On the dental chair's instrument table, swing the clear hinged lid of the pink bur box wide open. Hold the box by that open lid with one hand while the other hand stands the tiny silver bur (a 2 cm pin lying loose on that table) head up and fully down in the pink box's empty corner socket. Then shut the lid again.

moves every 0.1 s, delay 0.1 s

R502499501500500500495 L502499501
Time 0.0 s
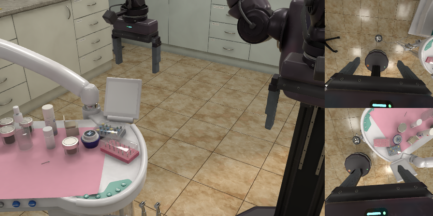C529 R483589460500600500414500552110e530512519 L559579364500600500415500552110e632510392

R499500500500496501500
R494501498499490503482
R486503495499481505500 L502500500
R478505493499471507477
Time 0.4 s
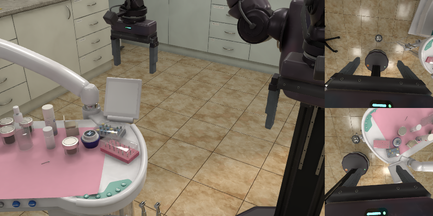C529 R479590458496600499407497538092e529512519 L559579364500600500415500552110e632510393

R473506491499464509500
R471507490499461510485e489509500
R471507490500460512500e485513502
R470507491501460513485e486513501
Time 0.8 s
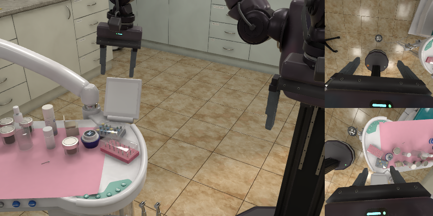C529 R466593454484598492403483481063e525515518 L559579364500600500415500552110e632510393

R470507491503461513500
R470507490504461513485
R471506489505461515500
R471506489506461516487
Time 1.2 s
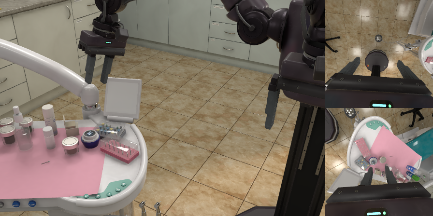C529 R454596450474595486430471435035e523517517 L559579364500600500415500552110e632510393

R470506490508462516500
R470506491509463517495
R470506491510464518500
R471506490511464518500
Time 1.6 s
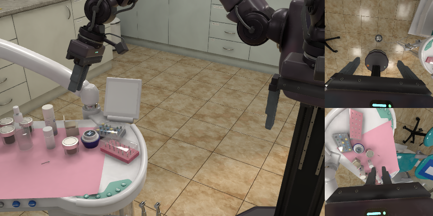C529 R438600445459589478492473404017e520517512 L559579364500600500415500552110e632510393

R472506490512466518500
R473505490512468518500
R478503493510474516500
R486501495507481511500
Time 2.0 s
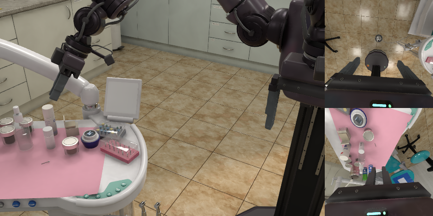C529 R426603441450582472541494409017e517517506 L559579364500600500415500552110e632510393

R493500498504489506500
hold
hold
hold
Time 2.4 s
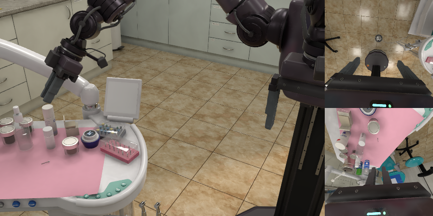C529 R424603441448580470550500414017e516517505 L559579364500600500415500552110e633510393

R502499500
hold
R503498500
hold
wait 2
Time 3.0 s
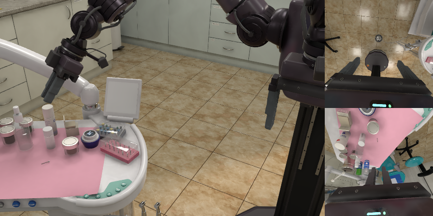C529 R424603440448580470550500413017e516517505 L559579364500600500415500552110e632510393

R502500501 L502501501
R502505501e497508499 L502506501e496508500
R502512500e498515498 L502513500e496515501
R502518500e498521497 L501519500e496521501
R501522500e497523498 L501523501e497523499
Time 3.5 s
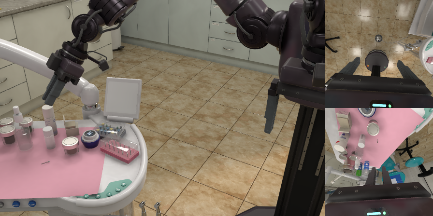C529 R424607440448580470550500413017e516523505 L559583364500600500415500552110e632515392

R501524500e496524498 L502525501e498523497
R502521501e497522498 L502522501e498522498
R502517501e499520498 L502518501e496521501
R502516501e499520498 L502517501e496521502
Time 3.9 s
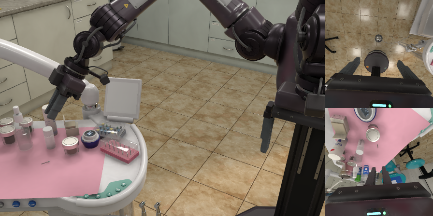C529 R424618440448580470550500413017e516532505 L559594364500600500415500552110e633524391

R502518501e498521497 L502518500e496521502
R501519500e498522497 L502519500e496521501
R501519500e497522498 L502520500e497522500
R502518501e498521498 L502519501e497521501
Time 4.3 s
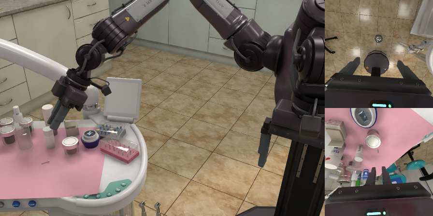C529 R424626440448580470550500413017e515541505 L559602364500600500415500552110e633533391

R502518501e498521498 L502519501e497521501
R502517500e498521497 L502519501e496521501
R501516500e498521497 L501518501e496521502
R501513500e500519498 L501514500e495520505
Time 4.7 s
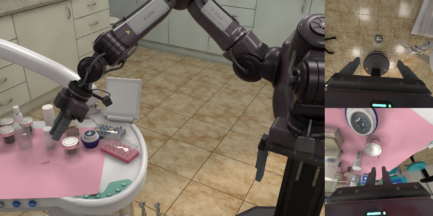C529 R424635440448580470550500413017e516549505 L559611364500600500415500552110e633542391

R501507501e500513498 L502507500e495514505
hold
hold
hold
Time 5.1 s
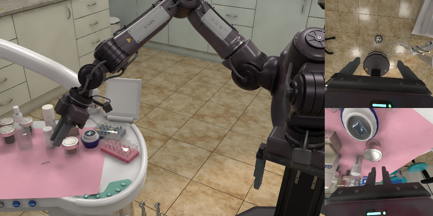C529 R424637440448580470550500413017e516552506 L559613364500600500415500552110e632544393

R502500500
hold
R500501499500500501497
R497504498500500501497
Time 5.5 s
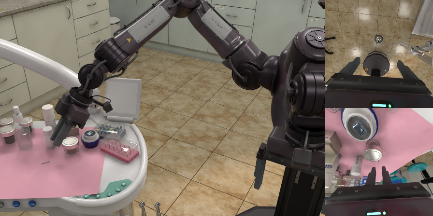C529 R424638440448580470550500413017e516552505 L559614364500600500415500552110e632545392

R492509495
R487514492500501500500
R488518492
R491519494
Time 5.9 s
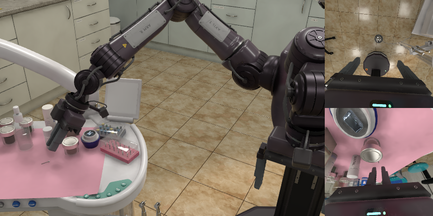C529 R419643437448580470549500413014e511556500 L559614364500600500415500552110e632545392

R495516497
R499512499
R501507500500500501500
R502504500
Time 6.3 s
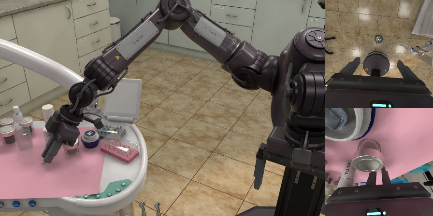C529 R417650436448580470549500413014e508560498 L559613364500600500415500552110e632544392

hold
R502501500500500500497
hold
hold
R501501501500500499496
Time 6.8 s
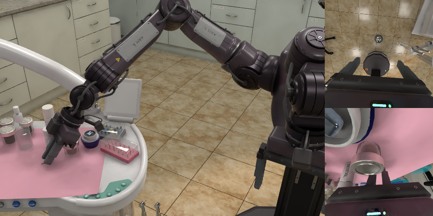C529 R417650436447579471549501413014e508560498 L559613364500600500415500552110e632545392

hold
R502501501500500500503
hold
hold
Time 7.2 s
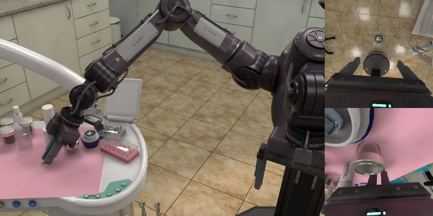C529 R417650436447579470549500413010e508560499 L559614364500600500415500552110e632545392

hold
hold
R502502501
R502503501
hold
hold
R502504501
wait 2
R501502501
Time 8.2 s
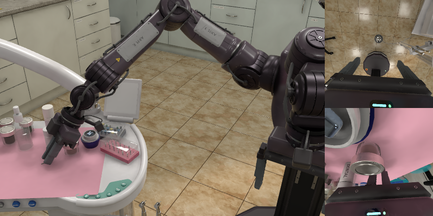C529 R417650436447579470549500413013e508560499 L559614364500600500415500552110e632545392

R501500500501500499496
hold
hold
hold
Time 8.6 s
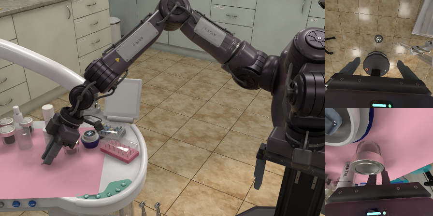C529 R417650436447580471549501413007e508560498 L559614364500600500415500552110e632545392

R501500501500500500497
hold
hold
hold
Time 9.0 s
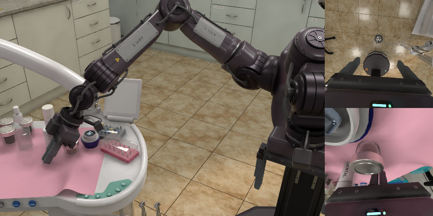C529 R417650436447580471549501413003e508560498 L559614364500600500415500552110e632545392

R501500501500500500497
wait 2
R502500501500500500504
R502498501
R501495501
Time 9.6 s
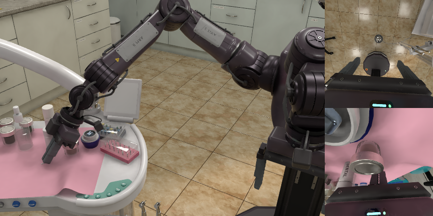C529 R417650436447580470549500413002e508560498 L559614364500600500415500552110e632545392

R501489501
R501483501
R502482500
R502486500
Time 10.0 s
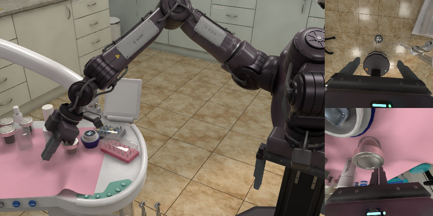C529 R417646436447580471549500413002e510558499 L559614364500600500415500552110e632545392

R501492500
R501497501
L501500501
hold
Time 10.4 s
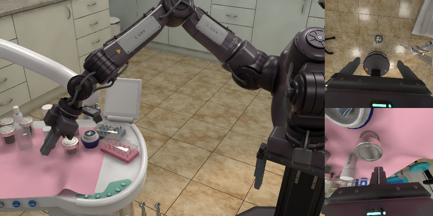C529 R417643436447580471549500413002e510557499 L559614364500600500415500552110e632545392

hold
hold
R504492501498503499500 L495501506501504503500
R507483502494506496500 L487504514502510507492
R513470503487512492500 L477507525503517512500
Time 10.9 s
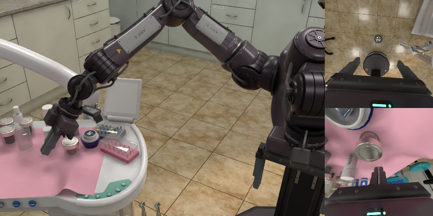C529 R417641436448580470547498412002e511556501 L557614366497600501417497556110e634545390

R519460505482518488500 L467508534505523517486
R525456506478523485500 L460509540505526520500e508516476
R530459508476525483500 L458509541504527522481e504518478
R538470511475526481500e516509540 L457509543502527524500e500521478
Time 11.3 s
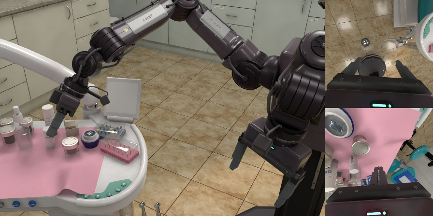C529 R424627438452579463522470407002e516556512 L544618378478597511440478577096e638549382

R545482512476526480500 L457508542500527525493e496523481
R550492514477525479500 L458507542498525526500e492523485
R552497515478524478500 L459507541497523526494e488523488
R554499515479523477500 L460507541495522527500e484524491
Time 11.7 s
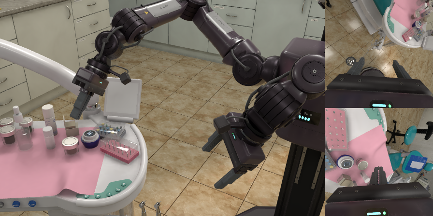C529 R443618443457576451474438426002e525562533 L525622397452584525486464592083e637558374

R555500515479524475500 L459507541493522529495e480524495
R555500516480524474500 L459507541492520530500e476525499
R554502516480523473500 L459507541491518530500e472527503
R550510514480522472500 L459507541489516531500e468529508
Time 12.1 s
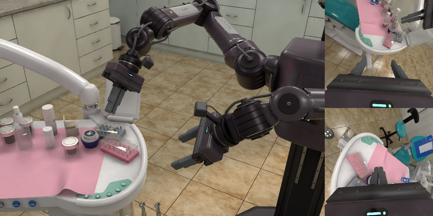C529 R466617449464572441431437465002e539572549 L507625415432563538529476593072e629568372

R545520513481522471500 L459507541488514532500e466531512
R537530511483521471500e528539517 L461508539488511531500e463533517
R530536508484519473500e521549513 L464508537488509529497
R522530505488514479500e513547508 L470511530491507522500e472540519
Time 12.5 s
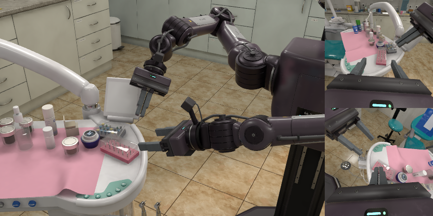C529 R486628455473566430404474512002e557593561 L487628435417531547553515584072e611584380

R515519503493509486500e508534503 L478513522494504514500e478541514
R509509501497504493500e503517501 L488512511497502507500e487530509
R505502500499501498500 L495509505e494518506
L499505503e496510504
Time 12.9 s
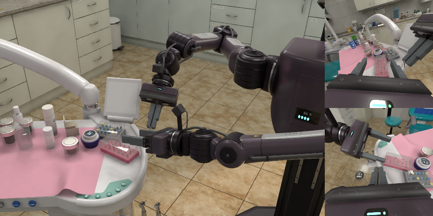C529 R491635456476563426403493525002e560603561 L478633442416520550554530579069e605597384

R501499501
hold
L501499500
hold
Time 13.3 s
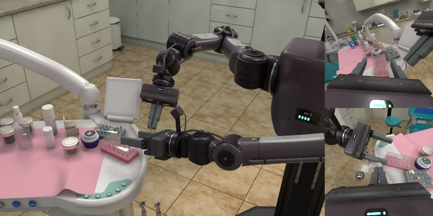C529 R491636456476563426403493525002e560603561 L477634443416520550554530579069e605597384

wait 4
R501499501 L503499500
hold
L502498500
R501499500
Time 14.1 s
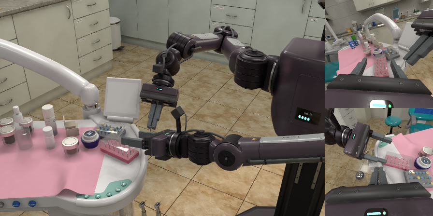C529 R491636456476563426403493525002e560603561 L478634443416520550554531579069e605597384

hold
L501500501500500501497
L501503500
L501507500
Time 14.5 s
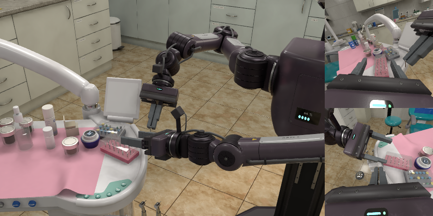C529 R491636456476563426403493525002e560603561 L478635443415519550553531579069e605598384

L501512500
Re498500500 L501517500500499500500e499519501
L501515500e498519502
L501510500e499512502
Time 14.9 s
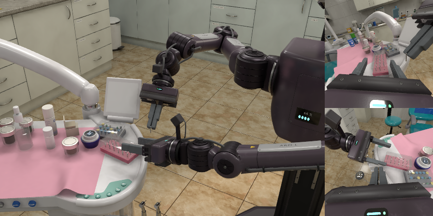C529 R491636456476563426403493525002e560603561 L477641443415519549553531579066e605602384

L502504500
L502501501
hold
L501499501499500500496
L501499500
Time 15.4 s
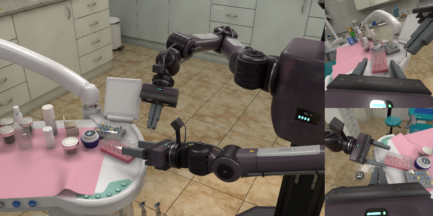C529 R491636456476563426403493525002e560603561 L477643443415519549553531579066e605605384

hold
hold
L502499500500500500496
hold
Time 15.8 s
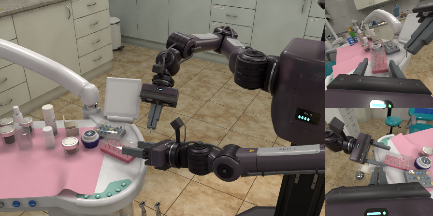C529 R491636456476563426403493525002e560603561 L477643443415520549553531579059e605605384

L501499500500500500496
hold
L501499501500500500496
hold
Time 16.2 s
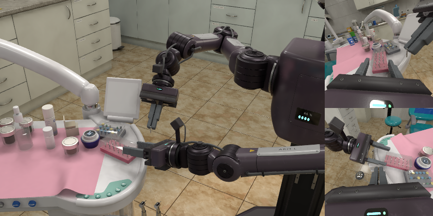C529 R491636456476563426403493525002e560603561 L477643443415520549553531579054e605605384

L502499501500500500496
hold
L502499500500500501505
L501499500
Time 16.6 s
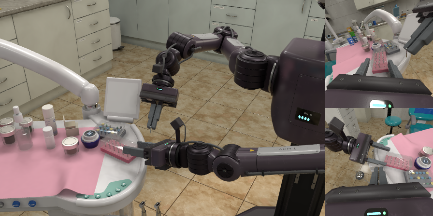C529 R491636456476563426403493525002e560603561 L477643443415520549553531579054e605605384

hold
L501499500501500500500
L501498500503499498500
L501497500505498497500
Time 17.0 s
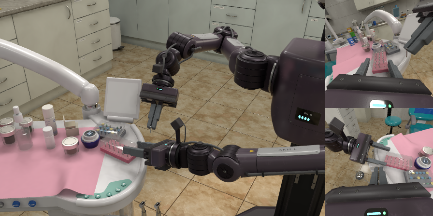C529 R491636456476563426403493525002e560603561 L477643443415519549553530579054e605605384

L501497499509498495500
L501496498512497493500
L500495498514496491500
L500495498515496491500
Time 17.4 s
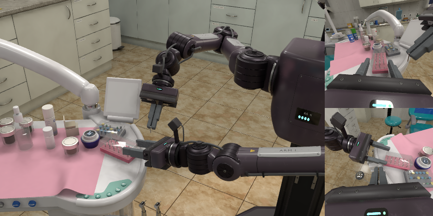C529 R491636456476563426403493525002e560603561 L477642442415520549552516584054e606607384

L500496497515496492500e499506501
L500496497515496492500e500505501
L500496497515496492500e500508501
L500497497514497493500e501509501
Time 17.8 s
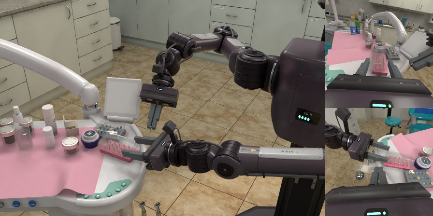C529 R491635456476563426403493525002e560603561 L476640441415521548546486588054e606610383

L501497497511497495500
L501498498508498497510
L501498500504499498500
hold
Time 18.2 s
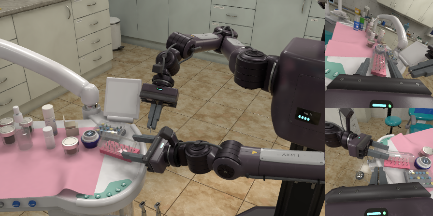C529 R491636456476563426403493525002e560603561 L476640440415520548541470586054e607613383

hold
hold
L501499500
hold
hold
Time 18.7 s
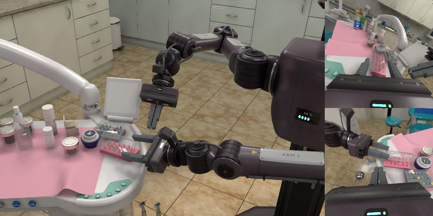C529 R491636456476563426403493525002e560603561 L476640440415520548541470586054e607613383

hold
hold
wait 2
L502498501497500502500
L502498501493500504496
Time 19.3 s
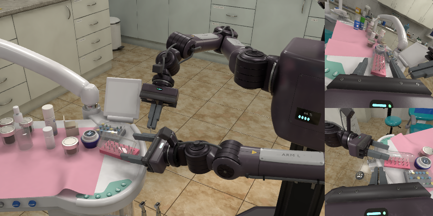C529 R491636456476563426403493525002e560603561 L476640440414520548541470586064e607613383

L503497502486500507500
L503496504480500509500e497484501
L503496505475500512500e495481503
L504498506472500513496e496480504
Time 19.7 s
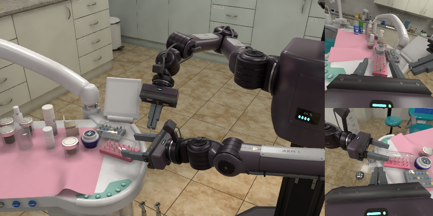C529 R491636456476563426403493525002e560603561 L476639441412521543543497590060e606606383

L504499506471500514500e494480506
L504499506470500514496e495488506
L504500505470500514500e497501503
Re498501499 L503500504471500514496e499509502
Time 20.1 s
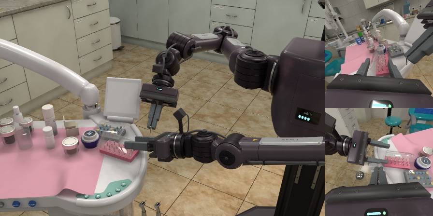C529 R491636456476563426403493525002e560603561 L478638443408519534539545580052e605601384

L503499504474500512500e499511502
L503498503478500511496e498512502
L502500501484500508500
L502499500490500505496e500505501
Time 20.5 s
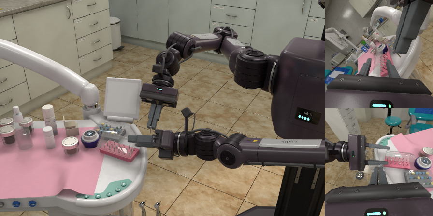C529 R491636456476563426403493525002e560604561 L478639445405513528528577558044e605605384

hold
L501499501499500501496
hold
L501499501500500500496
